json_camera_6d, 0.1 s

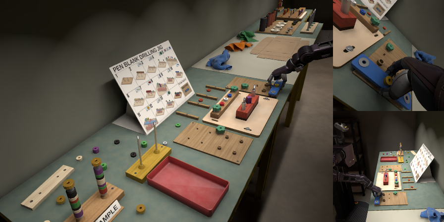R 554 -123 1284, 5 86 51, -84 -24 49, 32, tips 13 17 105, 20 61 105, 6 62 105, -8 36 47, -18 35 43. Base. Camera 588, -5 -86 -51
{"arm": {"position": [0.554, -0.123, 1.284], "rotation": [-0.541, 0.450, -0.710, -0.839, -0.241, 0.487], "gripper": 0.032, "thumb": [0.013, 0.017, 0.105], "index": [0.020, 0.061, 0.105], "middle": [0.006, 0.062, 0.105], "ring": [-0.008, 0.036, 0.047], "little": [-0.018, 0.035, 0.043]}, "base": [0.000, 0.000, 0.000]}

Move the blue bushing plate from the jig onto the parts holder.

{"arm": {"position": [0.554, -0.123, 1.284], "rotation": [-0.542, 0.450, -0.710, -0.839, -0.240, 0.488], "gripper": 0.017, "thumb": [0.013, 0.029, 0.102], "index": [0.019, 0.055, 0.104], "middle": [0.005, 0.056, 0.104], "ring": [-0.008, 0.036, 0.047], "little": [-0.018, 0.034, 0.044]}, "base": [0.000, 0.000, 0.000]}
